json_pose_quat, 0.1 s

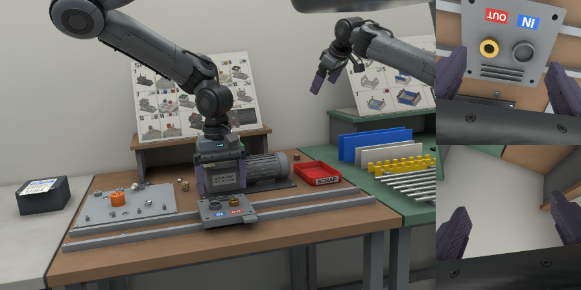R 416 -288 1135, 60 -8 -79, -17 96 -23, 94. L 250 223 954, 0 0 -100, 34 94 0, 93. Base. Camera -491 621 1268, 85 -46 -24, -49 -87 -9
{"right": {"position": [0.416, -0.288, 1.135], "rotation": [0.310, -0.119, 0.940, -0.083], "gripper": 0.094}, "left": {"position": [0.250, 0.223, 0.954], "rotation": [0.002, 0.171, 0.985, -0.002], "gripper": 0.093}, "base": [0.000, 0.000, 0.000]}

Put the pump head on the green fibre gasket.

{"left": {"position": [0.250, 0.222, 0.933]}}
